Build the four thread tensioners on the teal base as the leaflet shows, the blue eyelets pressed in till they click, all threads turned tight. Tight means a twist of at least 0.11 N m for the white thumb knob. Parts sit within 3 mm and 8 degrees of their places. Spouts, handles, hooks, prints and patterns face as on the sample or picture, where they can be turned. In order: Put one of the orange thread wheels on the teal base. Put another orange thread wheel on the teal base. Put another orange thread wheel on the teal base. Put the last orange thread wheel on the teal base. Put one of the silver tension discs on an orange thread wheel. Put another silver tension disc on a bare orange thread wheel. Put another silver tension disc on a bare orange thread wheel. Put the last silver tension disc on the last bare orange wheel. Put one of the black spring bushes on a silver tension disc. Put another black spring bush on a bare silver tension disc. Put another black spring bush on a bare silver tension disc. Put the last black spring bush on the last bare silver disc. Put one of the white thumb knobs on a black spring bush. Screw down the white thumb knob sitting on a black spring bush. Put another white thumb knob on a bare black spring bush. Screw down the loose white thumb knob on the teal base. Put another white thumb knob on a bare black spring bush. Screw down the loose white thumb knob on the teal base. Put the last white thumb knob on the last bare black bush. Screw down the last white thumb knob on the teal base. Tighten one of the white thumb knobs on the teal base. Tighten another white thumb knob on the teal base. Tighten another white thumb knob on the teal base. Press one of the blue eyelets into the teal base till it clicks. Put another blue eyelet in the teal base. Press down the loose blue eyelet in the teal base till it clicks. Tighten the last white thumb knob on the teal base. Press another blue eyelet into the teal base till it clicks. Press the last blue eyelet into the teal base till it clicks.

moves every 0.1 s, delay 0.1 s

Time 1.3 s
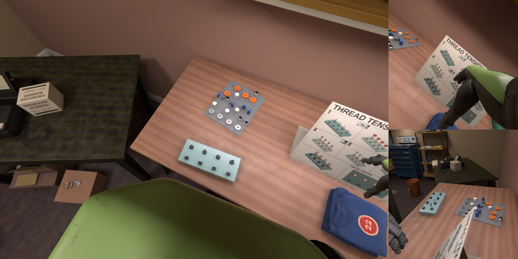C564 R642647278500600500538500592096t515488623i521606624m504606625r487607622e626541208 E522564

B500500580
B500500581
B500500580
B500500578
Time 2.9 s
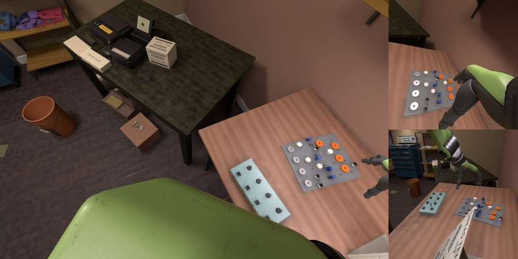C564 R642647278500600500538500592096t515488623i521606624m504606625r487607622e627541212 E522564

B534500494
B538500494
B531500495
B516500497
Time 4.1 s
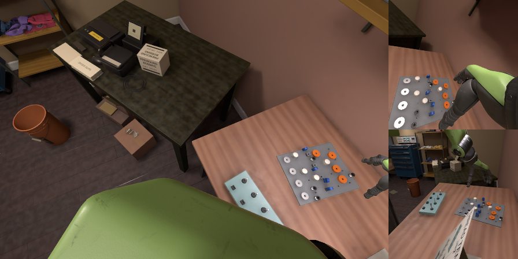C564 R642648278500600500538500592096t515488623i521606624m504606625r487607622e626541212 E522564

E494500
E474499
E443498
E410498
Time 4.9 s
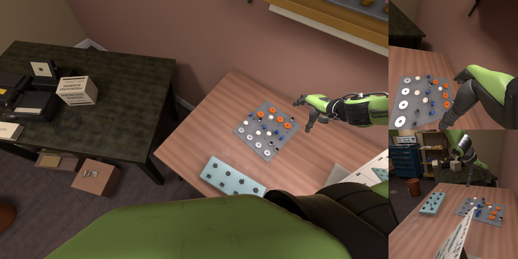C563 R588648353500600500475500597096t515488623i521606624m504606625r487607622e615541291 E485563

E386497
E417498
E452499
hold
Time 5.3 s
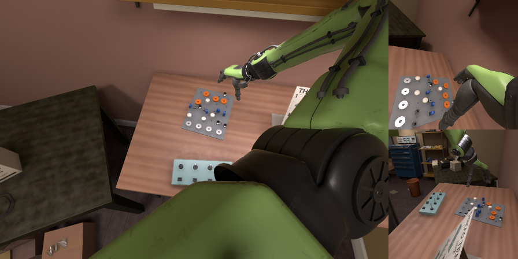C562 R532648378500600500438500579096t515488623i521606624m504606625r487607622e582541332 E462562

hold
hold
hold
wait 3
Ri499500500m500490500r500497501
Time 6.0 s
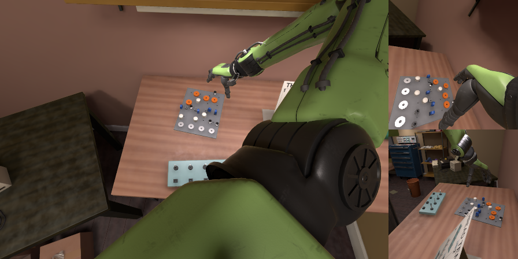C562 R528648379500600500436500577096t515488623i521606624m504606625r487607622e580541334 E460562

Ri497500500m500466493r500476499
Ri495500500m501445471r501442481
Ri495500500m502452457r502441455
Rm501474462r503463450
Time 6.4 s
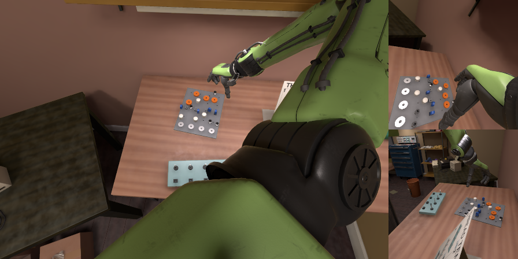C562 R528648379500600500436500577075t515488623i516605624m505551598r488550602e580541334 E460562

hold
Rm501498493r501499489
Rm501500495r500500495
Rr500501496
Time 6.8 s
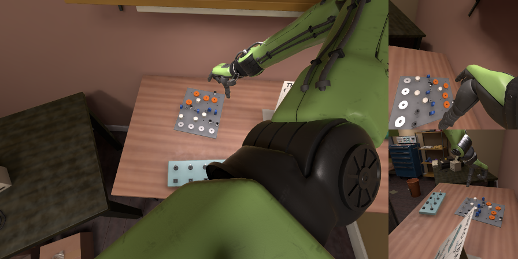C562 R528648379500600500436500577072t515488623i515605624m506543577r490539569e580541334 E460562

Rt500504501i500491502
R503499501501503502500t500512502i500483502
R506499503503506505500i500484501
R510500504504509508500t500512500i500489500
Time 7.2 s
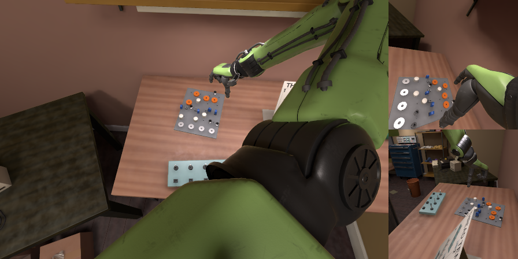C562 R529648379498600501439498579057t515496625i515592626m507544575r490540566e581542333 E460562

R512502505505512509500t500509500i500489500
R514504506506514510500t500509499i500490500
R512506507506516510500t500511500i500496500
R511509509506518510500t500506500
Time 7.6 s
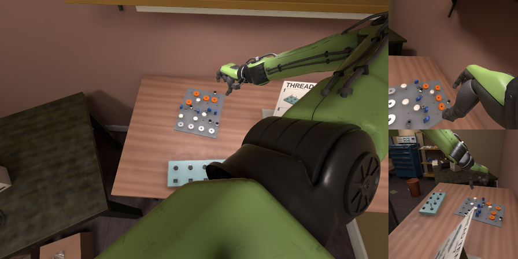C562 R534649383484598512459482590037t515510624i515579626m507544575r490540566e595559319 E460562

R510513511506519509500i500494499m500500499r500500499
R508517513506520508500t500501500i500498500m499500500r499500500
R505519515504520506500t500503500i500499500r500500501
R501522515502520504500t500501500i500500501r500500501
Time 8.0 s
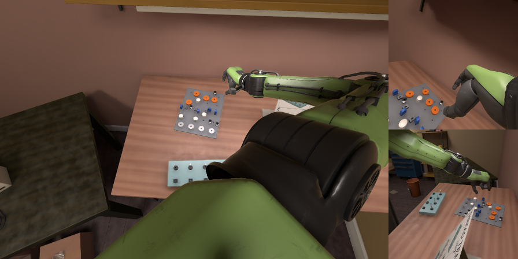C562 R538656388478594525490472595032t515513625i515577625m506544574r490540566e597585305 E460562

R498525516500520503500t500506499i500493499m500500499r500500499
R495526517498519501500t500502500i500500499m501500500r500500499
R494526517495518499500i500502500
R493525516493516498500m500500501
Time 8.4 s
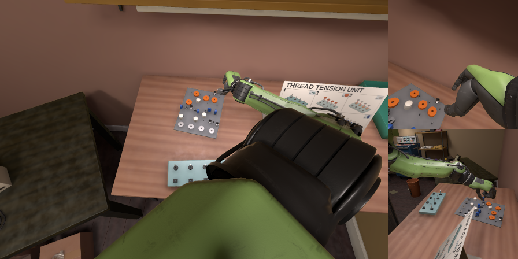C562 R537667395484595528518475595028t515517624i515576625m506544574r490540566e582607300 E460562

R493523514491515498500
R493521511490513497500
R493518508489511496500
R493515506489509496500
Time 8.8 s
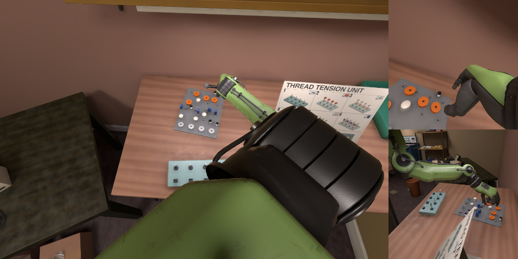C562 R534677399492598516536488593029t515516625i515577626m506543575r490540566e564616305 E460562

R493513504490507497500
R495510502492506498500
R497506500493504498500
R498502500
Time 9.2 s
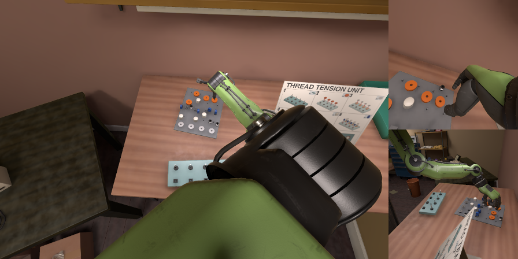C562 R532682400497600503544499590029t515516625i515577626m506543575r490540566e553617310 E460562

hold
hold
R500500500
R500505500e500505500
R500513500e500513500
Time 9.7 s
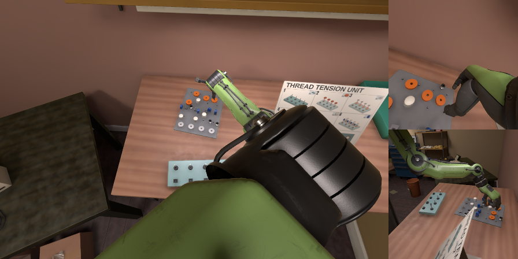C562 R532682400497600502544500590029t515516625i515577626m506543575r490540566e552617311 E460562

R500519500e500519500
R500519500e500520500
R499514500e500515500
hold
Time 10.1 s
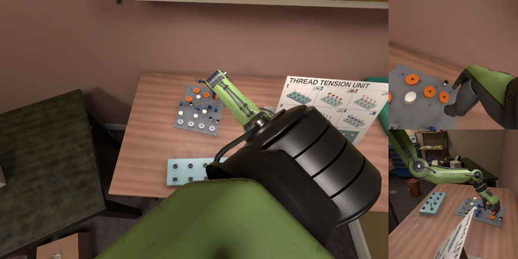C562 R531683400497600502544500590029t515516625i515577626m506543575r490540566e552617310 E460562

hold
hold
hold
R500501501
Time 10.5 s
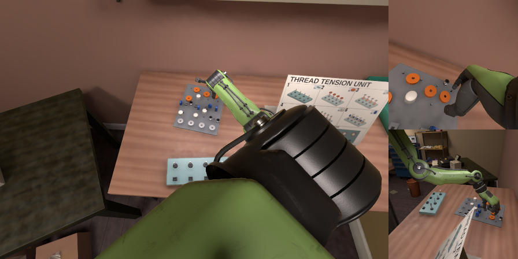C562 R531682400497600502544500590029t515516625i515577626m506543575r490540566e552617311 E460562

R500503506
R500506510499499500500
R500510507499497500500
R499514502500496500500
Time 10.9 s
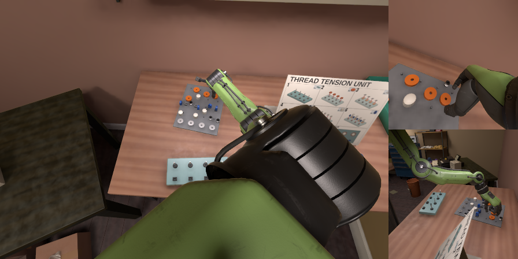C562 R531685403497600501542500591029t515516625i515577626m506543575r490540566e549616313 E460562

R500515500500496500500
R500512500500496500500
R500509500501497500500
R500508500501498500500
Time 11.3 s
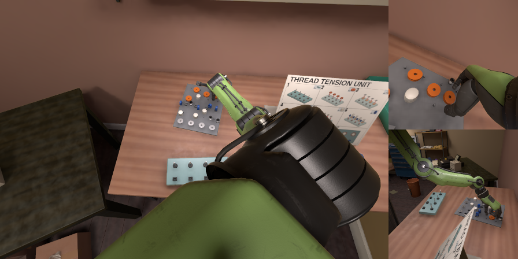C562 R531691403497600501537500593029t515516625i515577626m506543575r490540566e547617313 E460562

R500506500500498500500
R500503500
hold
hold
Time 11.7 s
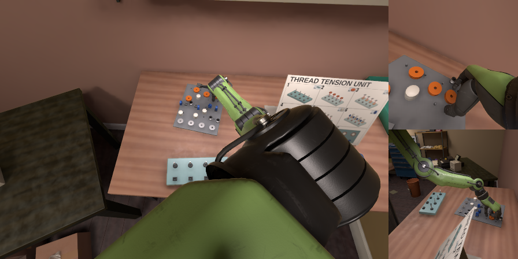C562 R531692403497600501535500594029t515516625i515577626m506543575r490540566e546617314 E460562

Rt500506500i500495500
hold
Rt500506500i500494500
Rt500505500i500494500
R501502500t500505500i500494500
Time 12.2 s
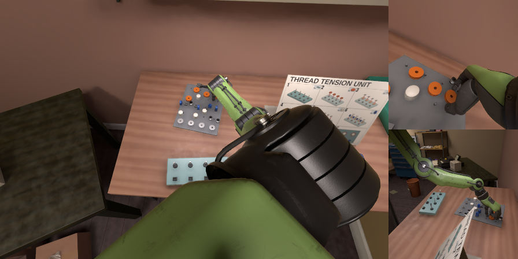C562 R531692404497600501535500594022t515521625i515573626m506543575r490540566e546617314 E460562

Rt500505500i500493500
Rt500505500i500493500
R500501498t500503499i500495499
R500496498499502500500t500508498i501490497m500500498r500500499
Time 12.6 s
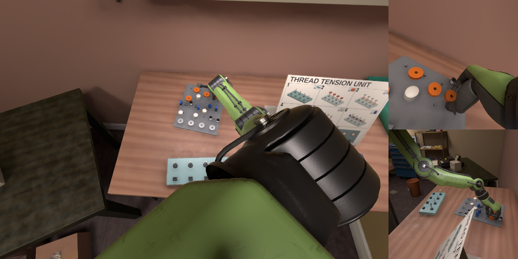C562 R531692404497600502535500594017t515525625i515570626m506543574r490540566e546617314 E460562

R499488497499504500500t501514496i502485496m500500497r500500497
R497477488500506500500t501516496i502485496m500500497
R496472475500506500500t501516496m500500497r500500497
R494478462500502500500m500500497r500500497
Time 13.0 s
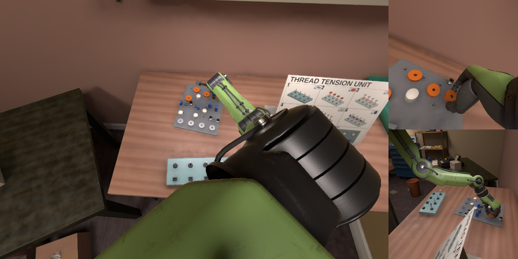C562 R531685399497600501541500591016t515525624i515568625m506544571r490540563e553618309 E460562

R492487453500497500500i502485496m500500497
R491493449500493500500m500500497r500501497
R490494448499490500500
R490494448499487500500m500500497r500501497
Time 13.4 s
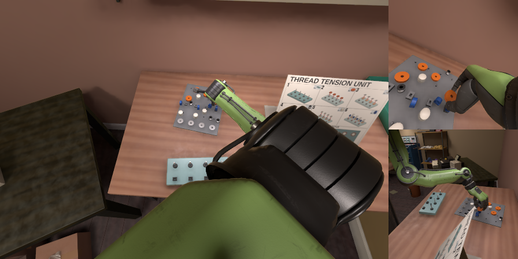C562 R528679380497600502536500593016t515525624i515568625m506544568r490541559e567620295 E460562

R490495448500484500500
R490495450500482500500m500500497r500501498
R490495452500482500500
R491496454499482500500
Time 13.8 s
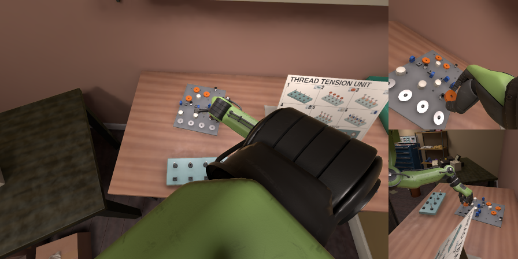C562 R524676358497600501513500599016t515525624i515568625m506544564r490542557e579617282 E460562

R491496456499482500500m500501499r500501499
R492496457500482500500
R492496457500482500500
R492496456500482500500
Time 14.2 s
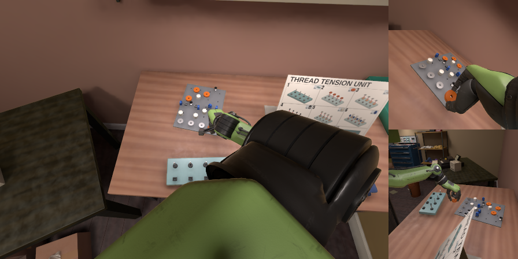C562 R521673340497600500485500599016t515525624i515568625m506545563r490543556e587613271 E460562

R492495455500482501500
R492495453500482501500
R492495451500483500500
R493496455500486500500
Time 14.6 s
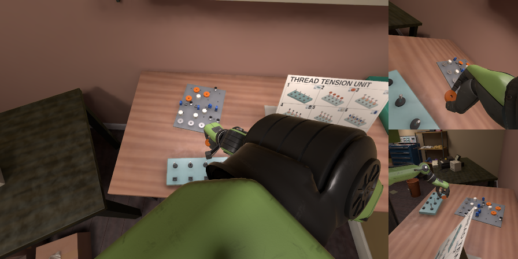C562 R517671320497600499459500591016t515525624i515568625m506545563r490543556e591609258 E460562

R495498462500489500500
R497502474500494500500
R499505485499497500500
R500504493
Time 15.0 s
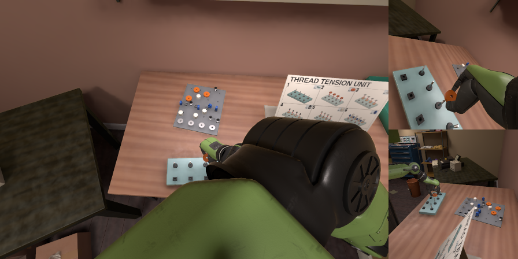C562 R515671307497600498447500585016t515525624i515568625m506545563r490543556e589608246 E460562

hold
hold
hold
R499504501
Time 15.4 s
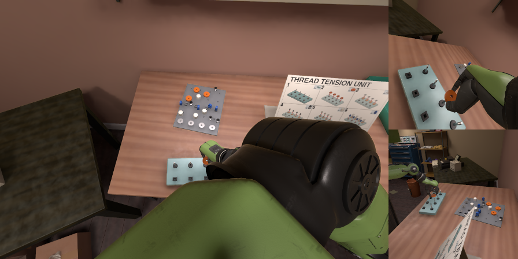C562 R515671306497600498446500584016t515525624i515568625m506545563r490543556e589608245 E460562

R499508502500501500500
R499508502
R499506501
R499506500
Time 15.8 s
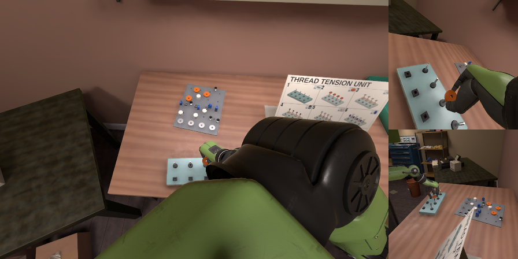C562 R514674306497600498447500585016t515525624i515568625m506545563r490543556e587610244 E460562

R500505500
R500504500
R500503500
hold
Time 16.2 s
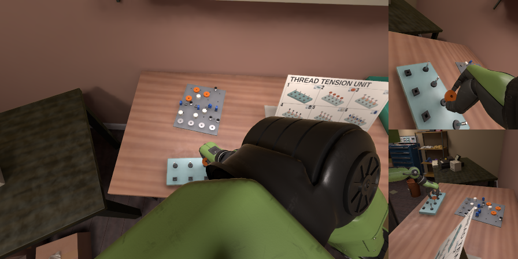C562 R514676306497600498447500585016t515525624i515568625m506545563r490543556e586610244 E460562

hold
hold
R500506500
R500511500
R499513500
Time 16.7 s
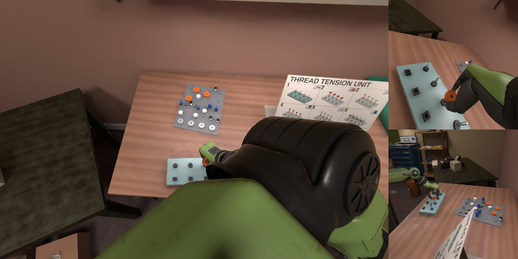C562 R514677307497600498447500585016t515525624i515568625m506545563r490543556e586611243 E460562

R499513500
R500513500
R500512500
R500509500
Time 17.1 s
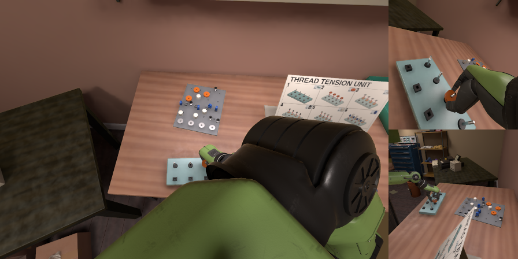C562 R514683307497600498447500585016t515525624i515568625m506545563r490543556e583613242 E460562

R500505500
R500502500
hold
hold
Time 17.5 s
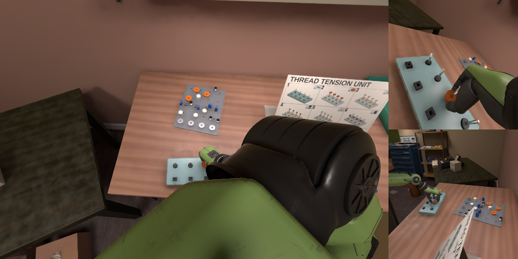C562 R514686307497600498447500585016t515525624i515568625m506545563r490543556e582614241 E460562

Rt501512497i501489497
Rt500504499i500496499
Rt500499500i500501500
Rt500498500i500502500
Rt500497500i500503500
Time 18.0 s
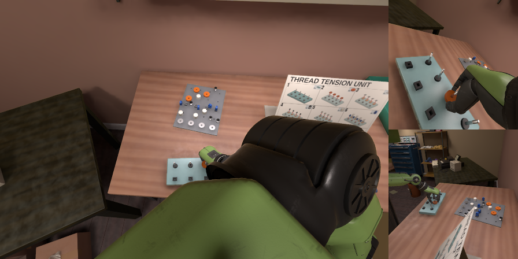C562 R514686307497600498447500585019t515523624i514571625m506545563r490543556e582614241 E460562

Rt500496500i500504500
Rt500493500i500507500m500499505r500498504
Rm500500506r500499505
Rm500500506r500499505
Rt500499500i501500500m500500506r500499506
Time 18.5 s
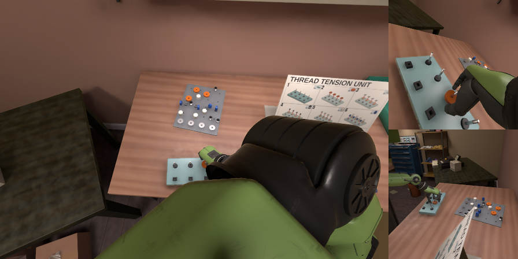C562 R514686307497600498447500585028t515517624i514577626m506544567r490542559e582614241 E460562

Rm500499505r500499505
Rr500499504
R500499500
R500493500
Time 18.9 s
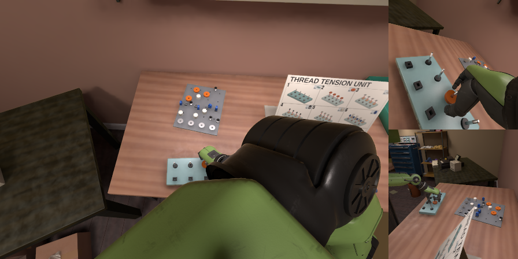C562 R514686307497600498447500585029t515516624i515577626m506543574r490540565e582613241 E460562

R500486501
R500474505500501500500
R500467512500503500500
R501478528500507500500
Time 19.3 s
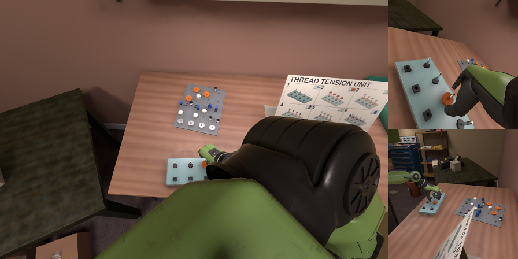C562 R515678308497600498448500585029t515516624i515577626m506543574r490540566e587611247 E460562

R501493543501511499500
R502502550500514499500
R501504551501515499500
R502504551501516499500
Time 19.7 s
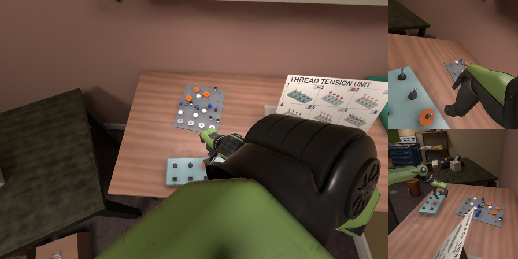C562 R515675326498600499464500593029t515516624i515577626m506543574r490540566e584615263 E460562

R502504550501516499500
R502504551500516498500
R502504552500516498500
R503503551501515499500
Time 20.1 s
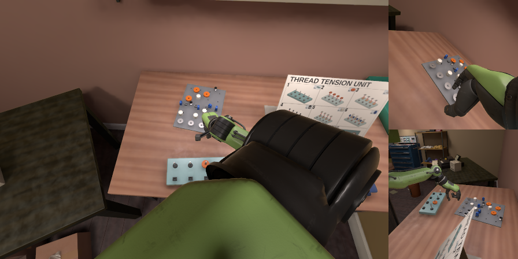C562 R516677348500600499487501599029t515516624i515577626m506543574r490540566e574621277 E460562

R504503550501514499500
R504503550501512499500
R503503550500511499500
R503504550500509498500
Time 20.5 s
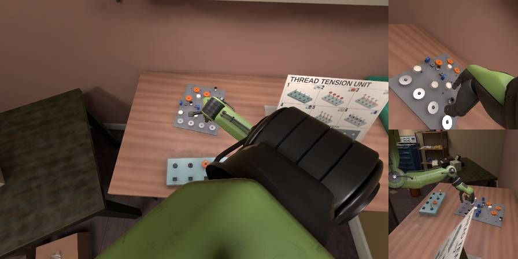C562 R517679369501600500508500600029t515516624i515577626m506543574r490540566e563623291 E460562

R503504550500507498500
R503503550501506499500
R504503548501504499500
R504504542
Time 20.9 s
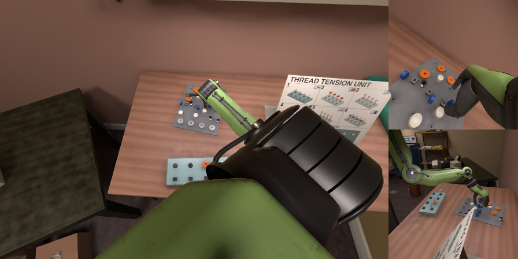C562 R518681391502600499518501598029t515516624i515577626m506543574r490540566e550621306 E460562

R503505534
R502506522501499499500
R502506511500498499500
R501504504
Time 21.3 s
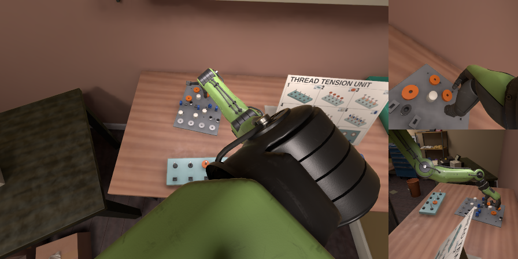C562 R519684404503600499518501598029t515516624i515577626m506543574r490540566e542617314 E460562

hold
R501500500501500500500
hold
hold
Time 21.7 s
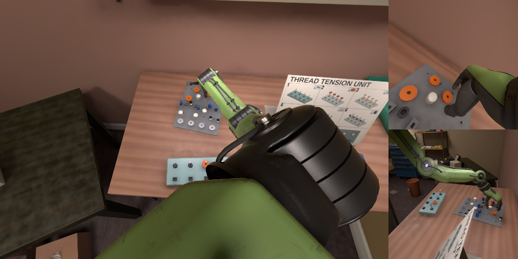C562 R519685405503600499517500599029t515516624i515577626m506543574r490540566e542617315 E460562

R501504504500499500500
R501509507
R500512505500498500500
R500512502501497500500
